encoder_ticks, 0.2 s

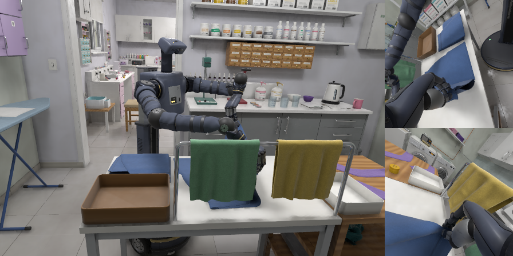R joints 73 38 -65 56 70 -44 5, 773 -313 156, 20 8 -98, 96 17 21, 0, tips 16 31 124, 22 46 124, 6 45 125, -12 47 122, -28 49 109. L joints 85 20 -67 88 92 -90 -49, 525 12 254, 28 20 -94, 36 89 30, 0, tips 16 -55 121, 21 -69 126, 4 -70 125, -13 -65 121, -28 -66 109. Torso joints 681. Base. Camera 1009 -1235 614, -49 81 -31, 85 53 4
2877,2485,1308,2680,2843,1542,2102,0,16,31,124,22,46,124,6,45,125,-12,47,122,-28,49,109,3015,2271,1285,3053,3096,1019,1493,0,16,-55,121,21,-69,126,4,-70,125,-13,-65,121,-28,-66,109,681,0,0,2048

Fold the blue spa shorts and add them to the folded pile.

2879,2485,1307,2680,2842,1540,2102,0,19,61,112,19,32,117,5,39,121,-12,47,122,-28,50,109,3015,2272,1284,3054,3096,1019,1494,0,19,-75,110,21,-52,121,4,-62,122,-12,-66,122,-28,-66,109,681,0,0,2048
